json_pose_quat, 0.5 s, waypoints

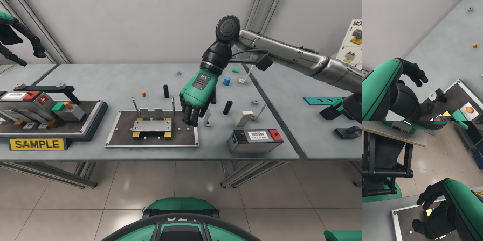R 373 -52 142, -1 -2 -100, -76 65 0, 27, tips 15 26 124, 23 68 126, 6 67 125, -10 40 66, -21 39 60. L 494 437 274, 0 0 -100, -98 17 0, 36, tips 15 -21 124, 24 -72 125, 7 -72 126, -10 -40 66, -22 -39 59. Base. Head 0 45. Camera 136 0 435, 61 0 -79, 0 -100 0
{"right": {"position": [0.373, -0.052, 0.142], "rotation": [0.009, 0.417, -0.909, 0.006], "gripper": 0.027, "thumb": [0.015, 0.026, 0.124], "index": [0.023, 0.068, 0.126], "middle": [0.006, 0.067, 0.125], "ring": [-0.010, 0.040, 0.066], "little": [-0.021, 0.039, 0.060]}, "left": {"position": [0.494, 0.437, 0.274], "rotation": [0.001, 0.643, -0.766, -0.002], "gripper": 0.036, "thumb": [0.015, -0.021, 0.124], "index": [0.024, -0.072, 0.125], "middle": [0.007, -0.072, 0.126], "ring": [-0.010, -0.040, 0.066], "little": [-0.022, -0.039, 0.059]}, "base": [0.000, 0.000, 0.000], "head": [0.001, 0.780]}

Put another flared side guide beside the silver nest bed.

{"right": {"position": [0.431, -0.092, 0.127], "rotation": [0.003, 0.156, -0.988, 0.004], "middle": [0.006, 0.068, 0.125]}, "left": {"gripper": 0.037, "thumb": [0.016, -0.021, 0.124], "middle": [0.007, -0.073, 0.126], "little": [-0.021, -0.039, 0.059]}}
